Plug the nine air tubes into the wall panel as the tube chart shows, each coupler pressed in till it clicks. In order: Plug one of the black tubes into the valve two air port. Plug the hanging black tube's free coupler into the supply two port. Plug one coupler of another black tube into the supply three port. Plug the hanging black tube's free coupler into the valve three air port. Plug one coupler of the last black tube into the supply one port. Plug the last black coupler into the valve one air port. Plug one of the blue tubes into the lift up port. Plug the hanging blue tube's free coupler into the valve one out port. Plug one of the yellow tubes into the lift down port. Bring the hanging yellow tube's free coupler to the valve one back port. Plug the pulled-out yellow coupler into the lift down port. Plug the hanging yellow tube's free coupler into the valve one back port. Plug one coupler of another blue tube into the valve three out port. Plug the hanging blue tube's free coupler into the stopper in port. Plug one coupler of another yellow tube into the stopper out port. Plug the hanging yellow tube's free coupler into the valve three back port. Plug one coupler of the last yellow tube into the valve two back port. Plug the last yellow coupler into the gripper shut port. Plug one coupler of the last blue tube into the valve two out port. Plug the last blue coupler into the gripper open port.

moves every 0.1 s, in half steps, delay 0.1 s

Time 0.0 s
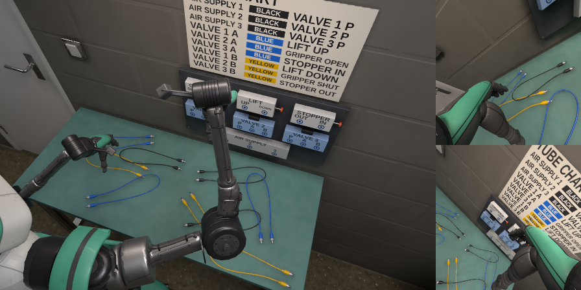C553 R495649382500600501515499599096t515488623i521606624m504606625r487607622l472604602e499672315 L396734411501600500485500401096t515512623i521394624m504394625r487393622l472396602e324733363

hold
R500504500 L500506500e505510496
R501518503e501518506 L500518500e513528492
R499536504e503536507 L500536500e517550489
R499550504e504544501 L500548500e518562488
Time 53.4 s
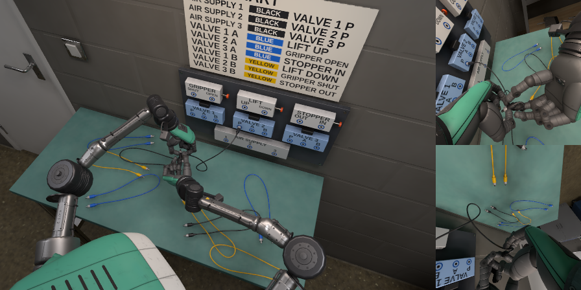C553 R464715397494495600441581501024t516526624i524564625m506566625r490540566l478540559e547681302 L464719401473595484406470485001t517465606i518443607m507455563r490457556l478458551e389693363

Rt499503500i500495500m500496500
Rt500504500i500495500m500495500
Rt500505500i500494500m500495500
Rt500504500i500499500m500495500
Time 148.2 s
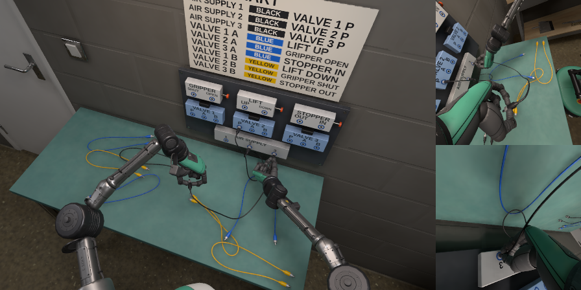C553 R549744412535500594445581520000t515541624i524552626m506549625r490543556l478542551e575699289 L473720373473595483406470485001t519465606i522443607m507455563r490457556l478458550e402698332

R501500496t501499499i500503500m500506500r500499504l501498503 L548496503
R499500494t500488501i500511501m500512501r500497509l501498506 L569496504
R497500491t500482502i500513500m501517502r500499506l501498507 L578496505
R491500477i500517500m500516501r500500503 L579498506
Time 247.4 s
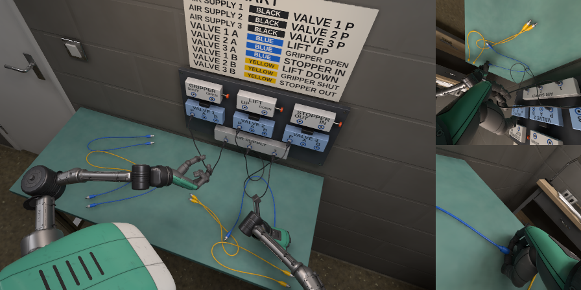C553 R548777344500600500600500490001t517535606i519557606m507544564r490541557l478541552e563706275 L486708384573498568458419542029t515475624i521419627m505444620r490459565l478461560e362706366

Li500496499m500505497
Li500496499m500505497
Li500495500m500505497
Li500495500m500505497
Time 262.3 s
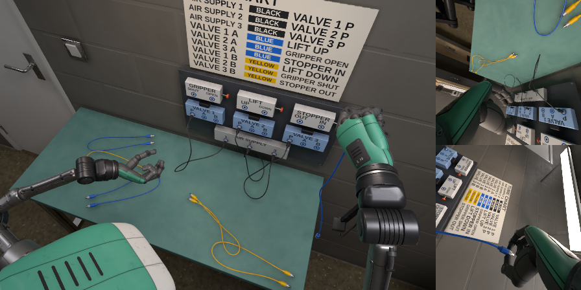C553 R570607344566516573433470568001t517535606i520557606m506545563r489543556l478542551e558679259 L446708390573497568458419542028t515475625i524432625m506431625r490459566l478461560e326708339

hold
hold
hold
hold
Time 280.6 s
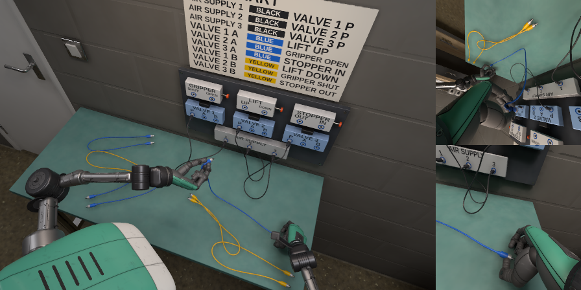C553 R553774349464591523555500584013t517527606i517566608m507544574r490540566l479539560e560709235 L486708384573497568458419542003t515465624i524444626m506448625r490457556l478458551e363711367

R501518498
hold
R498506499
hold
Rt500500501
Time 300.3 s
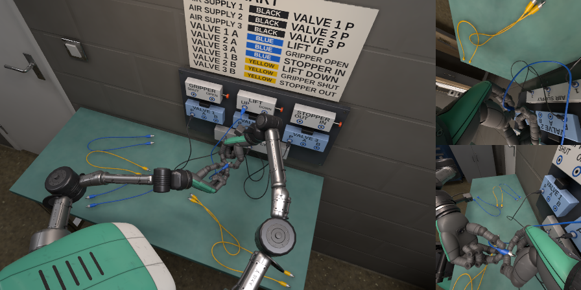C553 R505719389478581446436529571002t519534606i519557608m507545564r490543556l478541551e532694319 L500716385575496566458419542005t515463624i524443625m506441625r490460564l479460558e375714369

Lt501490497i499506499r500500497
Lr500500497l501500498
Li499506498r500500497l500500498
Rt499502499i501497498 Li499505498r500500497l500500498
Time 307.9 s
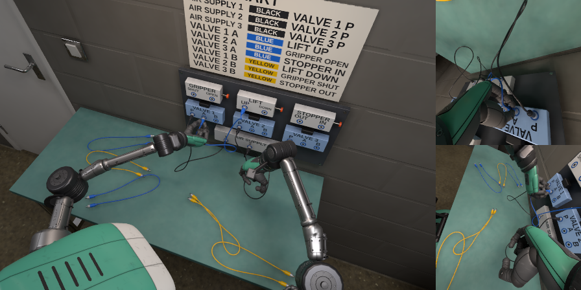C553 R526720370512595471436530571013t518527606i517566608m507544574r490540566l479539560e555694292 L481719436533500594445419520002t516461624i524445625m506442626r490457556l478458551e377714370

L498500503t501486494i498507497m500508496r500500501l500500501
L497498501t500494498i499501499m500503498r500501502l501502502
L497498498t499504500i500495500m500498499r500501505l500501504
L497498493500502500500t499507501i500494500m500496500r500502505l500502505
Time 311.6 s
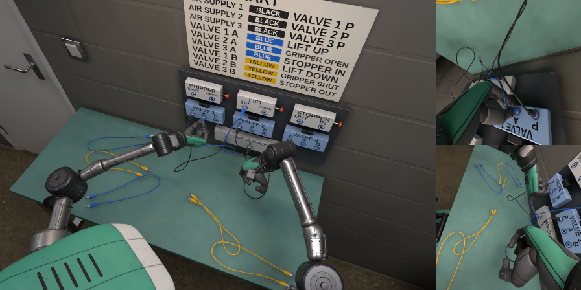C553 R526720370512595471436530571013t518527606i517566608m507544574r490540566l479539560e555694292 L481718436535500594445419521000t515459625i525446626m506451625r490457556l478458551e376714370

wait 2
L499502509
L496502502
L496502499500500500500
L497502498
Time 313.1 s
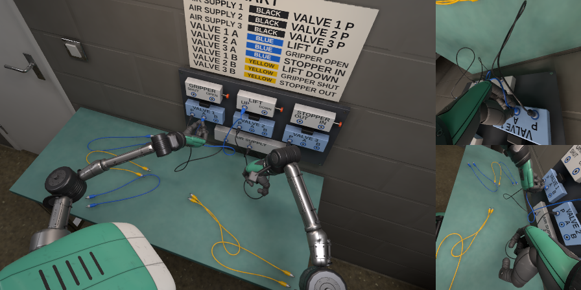C553 R529722369507596473443526578013t518527606i517566608m507544574r490540566l479539560e557694289 L480718435535500594445419521000t515459624i525443626m506449624r490458558l478459552e375714370

R530522479507534512500 L491498477t500516500i499489499m500485500
R530524479507534512500 L488500464t500508500i500494500r500500502l501501503
R530522479507534512500 L480498446m500496500r500500502l500500501
R529522478507534512500 L480496432500502500500l500500501
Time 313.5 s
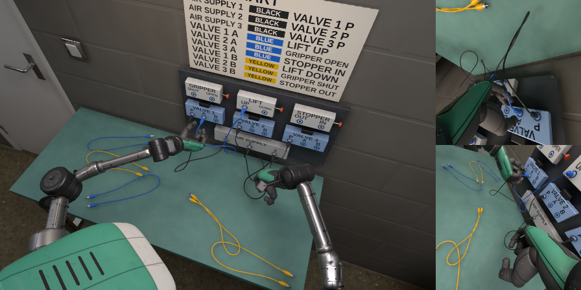C553 R535727365492597478462518591013t518527606i517566608m507544574r490540566l479539560e562698277 L478719430535500594445419521028t515475624i524432625m506431625r490459564l479461559e372714369

R529522478508534510500 L494488422501512498500r500501501
R529524478510534511500 L511480417501524498500
R530524479508534513500 L524476413501530498500r500501501
R530522479507534512500 L526474409501534498500
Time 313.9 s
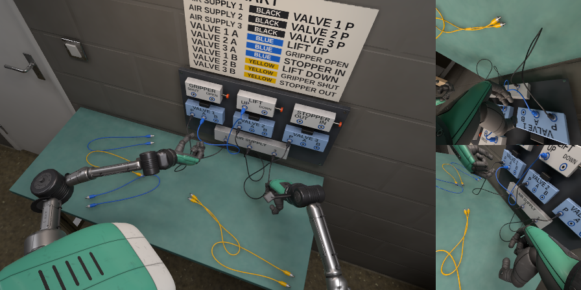C553 R541732361480597488485509598013t518527606i517566608m507544574r490540566l479539560e564703264 L478716412546499589447419526029t515476624i524431625m506431625r490460565l478461559e365714367

R530522479507534512500 L525474407503534499500
R529522478507534512500 L525474407503534499500
R529524478507534512500 L525476414501532498500
R529524478508534510500 L521478428501526498500
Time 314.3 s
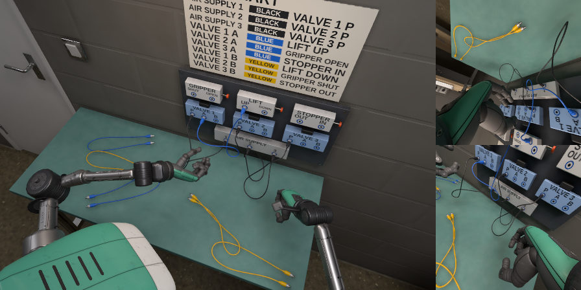C553 R547737357469595499510504599013t518527606i517566608m507544574r490540566l479539560e564706251 L483711392566498575454419537029t515475624i524431625m506431625r490460566l478461560e363712367

R529524478507534512500 L514486457500516500500
R528522480507534512500
R526522481506532509500 L501500498500502500500
R521520483506528509500
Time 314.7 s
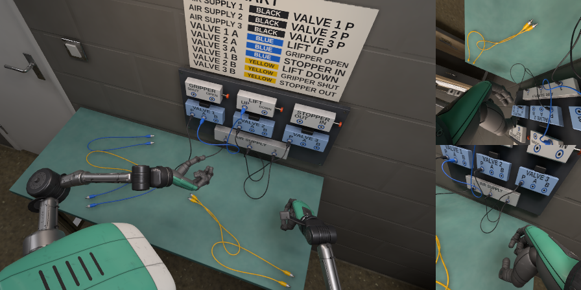C553 R553742353463592513534501594013t518527606i517566608m507544574r490540566l479539560e561707240 L486709384573497569458419541029t515475624i524431625m506431625r490460566l478461560e363711367

R512510489504516505500
hold
hold
L499500502
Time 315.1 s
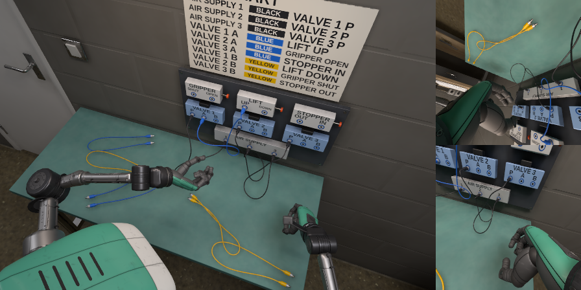C553 R555744351462591519543500590013t518527606i517566608m507544574r490540566l479539560e560708235 L486709384573497568458419541029t515475624i524431625m506431625r490460566l478461560e363711367

R500500500
hold
hold
R500500500
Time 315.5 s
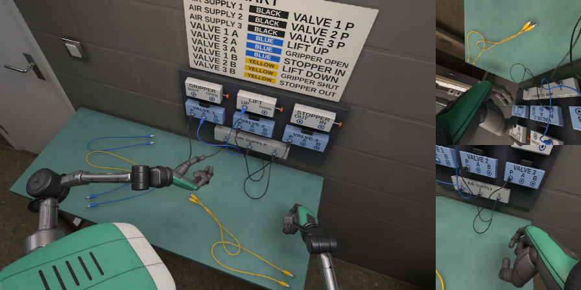C553 R555744351462591519543500590013t518527606i517566608m507544574r490540566l479539560e560708235 L486709384573497568458419541029t515475624i524431625m506431625r490460566l478461560e363711367

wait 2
B496499500
B486496500
R501498496 B472492500
B459489499
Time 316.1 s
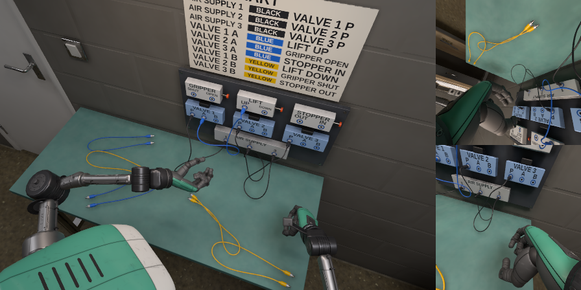C553 R555745350462591518543500590013t518527606i517566608m507544574r490540566l479539560e560708233 L486709383573498568458419542029t515475624i524431625m506431625r490460566l478461560e363711364

B449486499
B445485500
B445485500
B450486499
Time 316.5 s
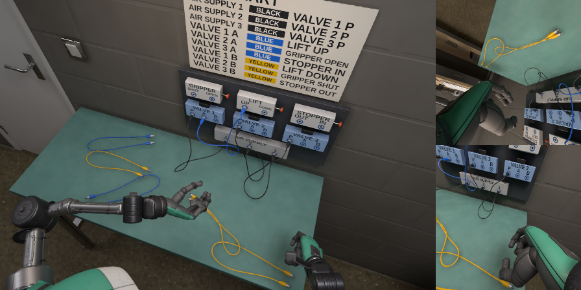C553 R554744327462591519543499590013t518527606i517566608m507544574r490540566l479539560e558708211 L484708360573497568458419541029t515475624i524431625m506431625r490460566l478461560e362711343

B458488499
B471492500
B485496500
hold
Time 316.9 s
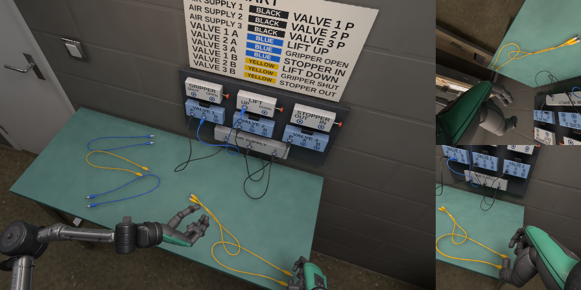C553 R552744307462591519544499590013t518527606i517566608m507544574r490540566l479539560e557708193 L483708340573497568458419541029t515475624i524431625m506431625r490460566l478461560e360711325

hold
hold
hold
hold
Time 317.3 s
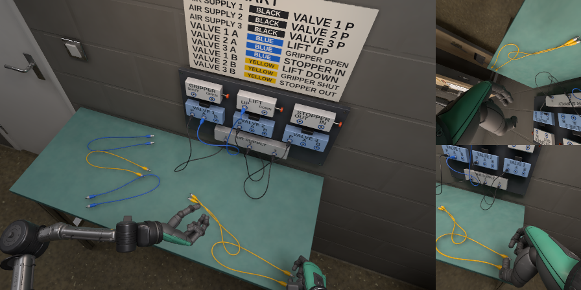C553 R552744308462591518544500590013t518527606i517566608m507544574r490540566l479539560e557708192 L483709341573497568458419542029t515475624i524431625m506431625r490460566l478461560e360712324

hold
hold
R502522501
R504546498500502500500
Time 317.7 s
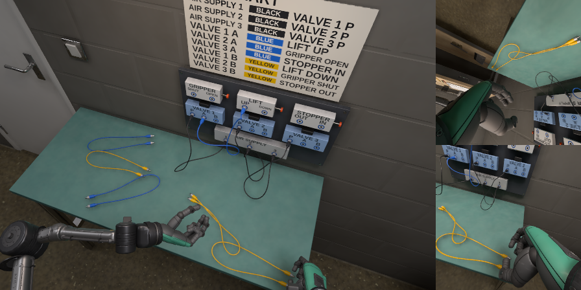C553 R552745308462591519544499590013t518527606i517566608m507544574r490540566l479539560e556708192 L483709341573497568458419541029t515475624i524431625m506431625r490460566l478461560e360711324

R506566494
R504572493500502500500
R505560496
R504542498500502500500
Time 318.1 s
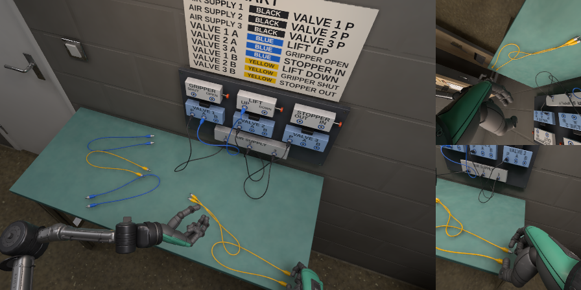C553 R553758307462591519545500590013t518527606i517566608m507544574r490540566l479539560e556708191 L483709341573497568458419541029t515475624i524431625m506431625r490460566l478461560e360711324

R501524498
R499512497
hold
hold
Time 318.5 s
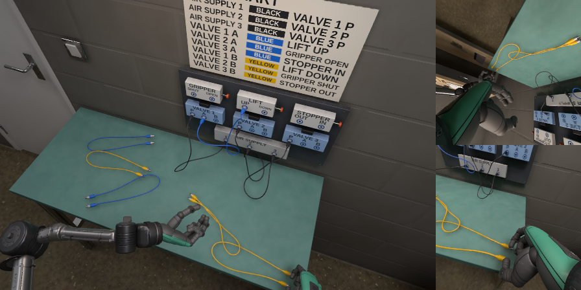C553 R554763306463591519545500589013t518527606i517566608m507544574r490540566l479539560e556708191 L483709341573497568458419541029t515475624i524431625m506431625r490460566l478461560e360711324

hold
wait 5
R501536503500494500500
R498570506499490502500
R499564502
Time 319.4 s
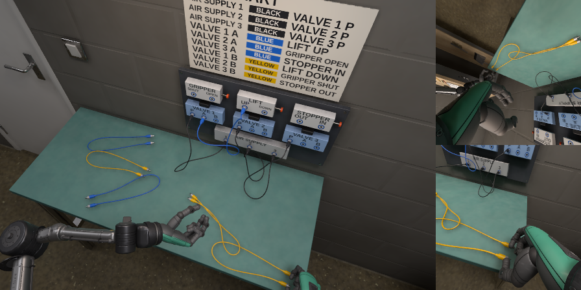C553 R554768307462591518543500590013t518527606i517566608m507544574r490540566l479539560e557709192 L483708341573497568458419541029t515475624i524431625m506431625r490460566l478461560e360711324

R498536496
R495516490
R493514486500500500500
R495518492
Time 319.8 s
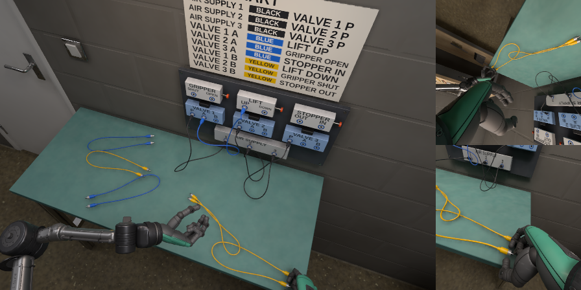C553 R553775306462591518541499591013t518527606i518566607m507544574r490540566l479539560e557709194 L483708341573497568458419541029t515475624i524431625m506431625r490460566l478461560e360711324

R501520498
R502518501
Rt499500500
hold
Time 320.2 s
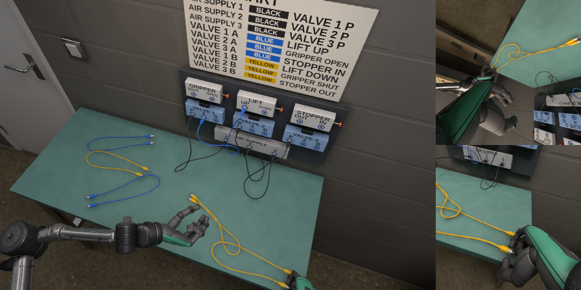C553 R553777306462591518541499591012t519527606i518565607m507544574r490540566l479539560e557709194 L483709341573497568458419541029t515475624i524431625m506431625r490460566l478461560e360711324

Ri499502502
Rt498501501i499503502
Rt499503501i500499502
Rt499505500i500496501
Rt499505500
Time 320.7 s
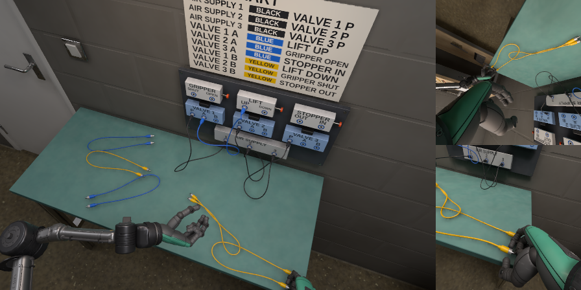C553 R553777306462591518541499591011t518528606i518564608m507544574r490540566l479539560e557709194 L483708341573497568458419541029t515475624i524431625m506431625r490460566l478461560e360711324

Ri500495500
Ri500496500
R498504496t499502501i500496501
Rt499502501i500496501
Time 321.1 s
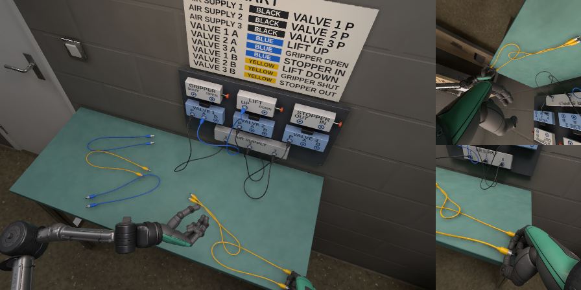C553 R553777306462591518541499591004t518533606i518559607m507544574r490540566l479539560e557709194 L483709341573497568458419541029t515475624i524431625m506431625r490460566l478461560e360711324

Rt500499500i500499500
R498504499t500503498i501497498m500500498r500500498l500500498
Rt501507496i502494496m500500497r500500497
Rt501508496i502493496m500500497l501500497
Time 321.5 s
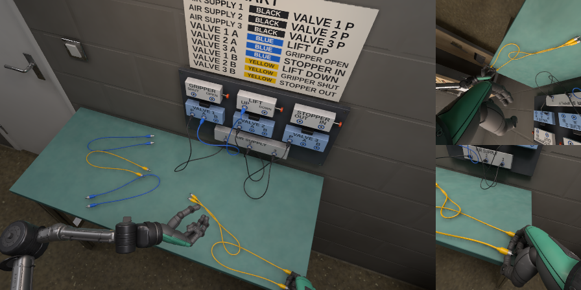C553 R553777306461591518541500591002t518534606i519558607m507544573r490540565l479539558e557709194 L483709341573497568458419541029t515475624i524431625m506431625r490460566l478461560e360711324

Rt501508496i501492496m500500497r500500497 L496498499
R500498500t500508497m500500497r500500497l501501497 L472498506
R501490498m500500497 L446500513
R501476498i501492497m500500497r500500497l500500498 L424500517
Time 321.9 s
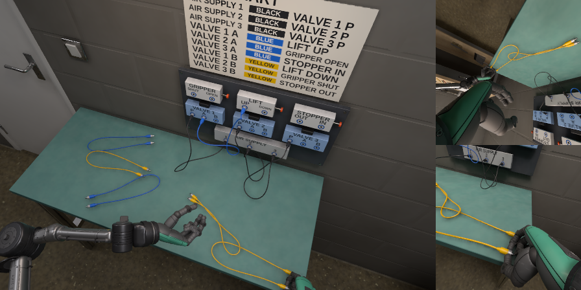C553 R553777306461591517541500591001t518535605i519557607m507544569r490540561l479540555e557709194 L479709342573497568458419541029t515475624i524431625m506431625r490460566l478461560e358711323

R500462500t501505498i501495498m500500497l500500498 L411498519
R499442504t501502499i501497499m500500497r500501497l500500498 L406498520
R499426509501498498500m500500497l500501498 L406500520
R485416516505494492500m500501498 L408500521
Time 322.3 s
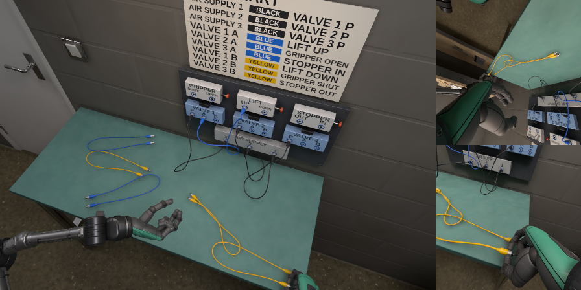C553 R553767306462591518541500591001t518534606i519557608m507544565r490540558l479540553e557709192 L461708346573497568458419541029t515475624i524431625m506431625r490460566l478461560e340712314

R467414521509490482500r500501499l500501499 L408500521
R454410523513488477500 L405498521
R450406525516486475500t500503499i500496498r500501499 L408498521
R450406525516484475500r500502499 L415498521
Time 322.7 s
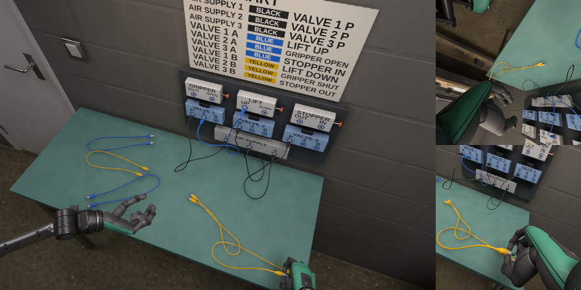C553 R546748311472594522534488593002t518534606i519557608m507545563r490541557l478541552e557708192 L441708350573497568458419542029t515475624i524431625m506431625r490460566l478461560e324709298

R448408528516484475500 L427500517
R438422533516486475500 L457500510
R426436540516486475500 L485500505
R417450546515486477500
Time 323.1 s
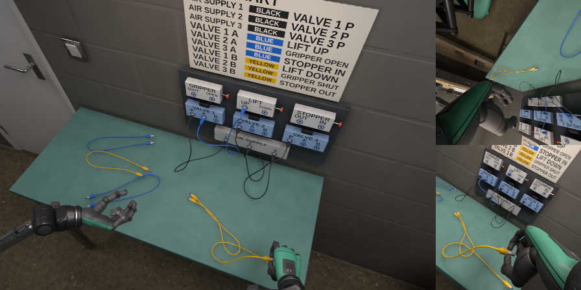C553 R534730318488594531519471594002t518534606i518557608m507545563r490543556l478541551e558707198 L429708353573497568458419542029t515475624i524431625m506431625r490460566l478461560e317706285

R413456549515486477500e514486578
R411460549516486475500e506480585
R412458547517486473500e501480589
R412462547516486475500t501504498e494478594
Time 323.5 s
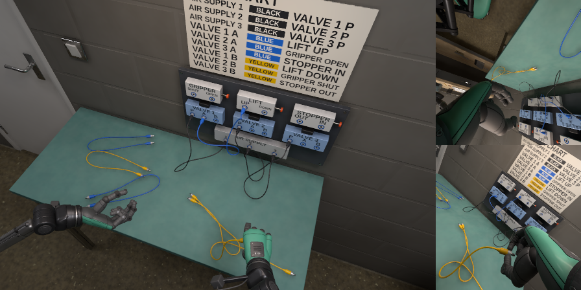C553 R516720329501591541503459591002t518534606i518557608m507545563r490543556l478541551e561704214 L429708353573497568458419542029t515475624i524431625m506431625r490460566l478461560e317705285

R414458547516486475500t501503498e486476594
R418446542516486475500
R424436536516486475500t501504498
R429426532516486475500t500503499
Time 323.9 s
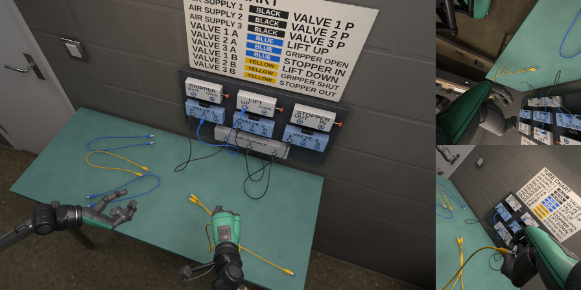C553 R499709339513584552485450585002t518534606i518557608m507545563r490543556l478541551e558699234 L429708353573497568458419542029t515475624i524431625m506431625r490460566l478461560e317705285

R433420530516484475500
R433420530516484475500t500504498i501495497l500501500e465454558
R434422528516486475500t501506498i501494497e459450552
R435422529516486475500t501507497
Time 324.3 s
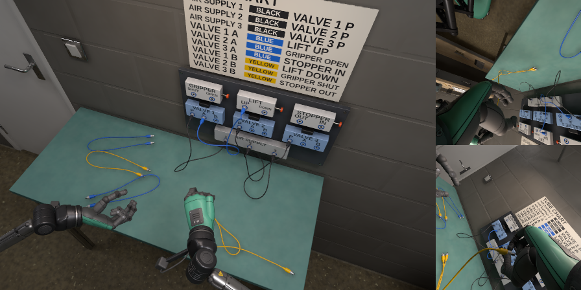C553 R484692346522575563466445577002t518534606i519557607m507545563r490543556l478542551e552691249 L429708353573497568458419542029t515475624i524431625m506431625r490460566l478461560e317705285

R435422529515486477500i501493496m500500499
R435418529517486478500t501508496i501492496
R439416527518484476500
R454410520518484476500t501509496i502491496e460456517
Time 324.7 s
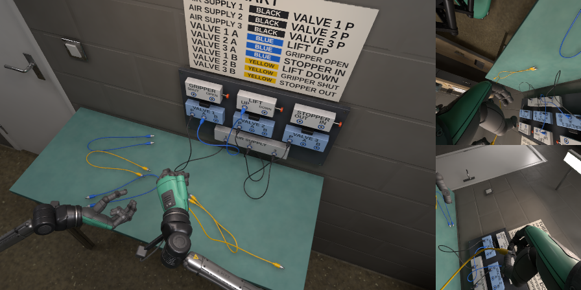C553 R472677352527564572451445568001t518535606i519557607m507545563r490543556l478542551e542682259 L428708353573497568458419542029t515475624i524431625m506431625r490460566l478461560e317706285

R468402513516486475500e466454504
R476396508516486475500e471460500
R478396507516484475500e472464499
R481396507518484476500e473464497
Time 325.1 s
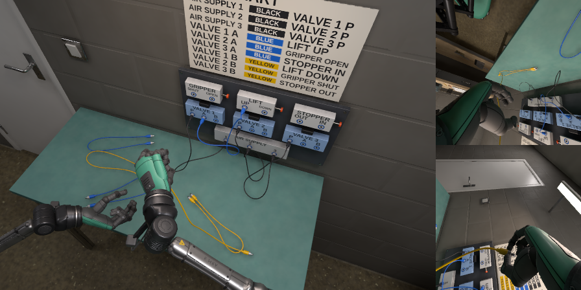C553 R463653357530548582432450554001t518535606i520557608m507545562r490543556l478542551e534672262 L428708353573497568458419542029t515475624i524431625m506431625r490460566l478461560e317706285

R483396508518486476500e469466499
R481394507518486476500e466468501
R481396507516484475500e460468503
R481396507516484475500
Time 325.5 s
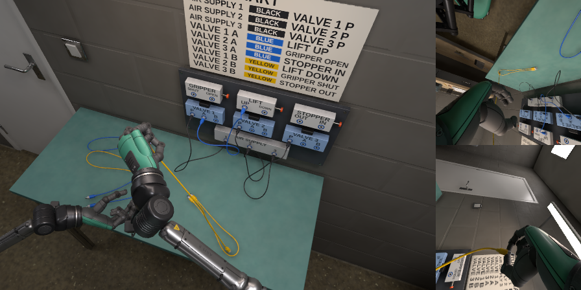C553 R459630359528532590419458540001t518535606i520557608m507545562r490543556l478542551e527664262 L428708353573497568458419542029t515475624i524431625m506431625r490460566l478461560e317706285

R483398508515486477500
R484412506515488481500
R488432504513490484500
R494462501508494491500
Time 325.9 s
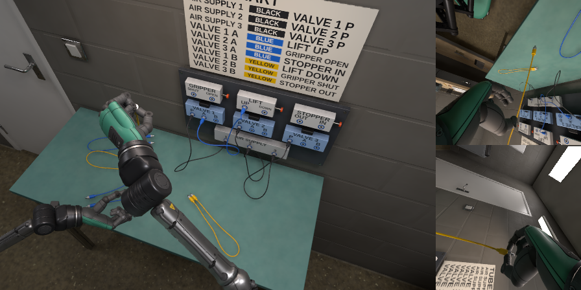C553 R456610360523519595410468529001t518535606i520557608m507545562r490543556l478542551e516659263 L428708353573497568458419542029t515475624i524431625m506431625r490460566l478461560e317706285

hold
R502498501501500498500t502508496i501492495r499500499
Rt501505498i500495497l500500499
Rt501504498i500496497
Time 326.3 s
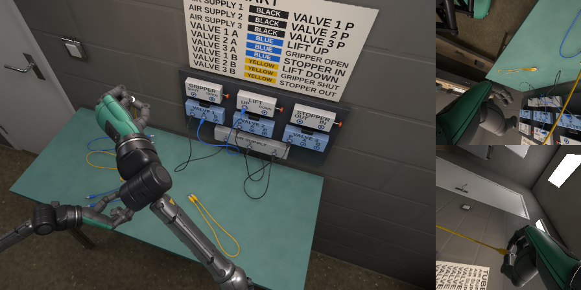C553 R456607361522516596408470526001t518534606i520557608m507545562r490543556l478542551e513658264 L429708353573497568458419542029t515475624i524431625m506431625r490460566l478461560e317706285

R499500497m500500501l501500500
Rr500500501
hold
hold
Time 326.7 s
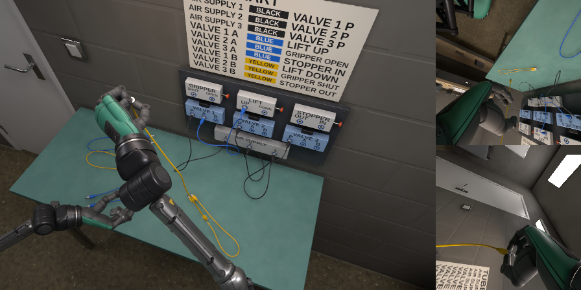C553 R456607361522516596408471526002t519534606i519557607m507545563r490543556l478542551e513658264 L428708353573497568458419542029t515475624i524431625m506431625r490460566l478461560e317706285

hold
hold
hold
hold
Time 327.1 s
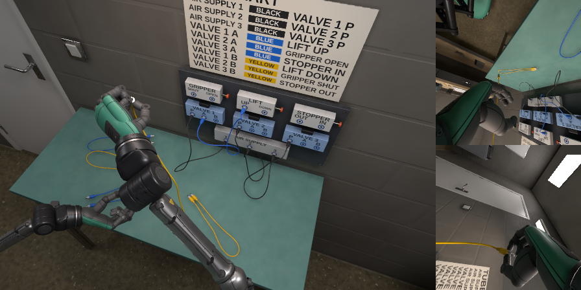C553 R456607361522516596408471527002t519534606i519557607m507545563r490543557l478542551e513658264 L428708353573497568458419542029t515475624i524431625m506431625r490460566l478461560e317706285

hold
hold
hold
hold
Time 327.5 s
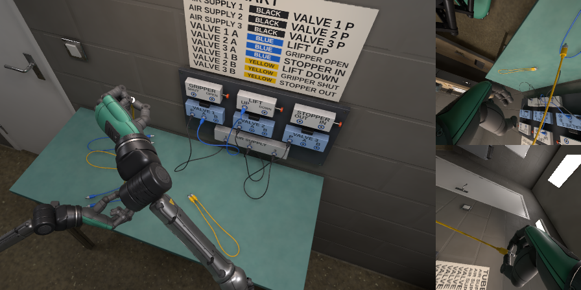C553 R456607361522516596408471527002t519534606i519557607m507545563r490543557l478542551e513658264 L428708353573497568458419542029t515475624i524431625m506431625r490460566l478461560e317706285

hold
hold
hold
hold
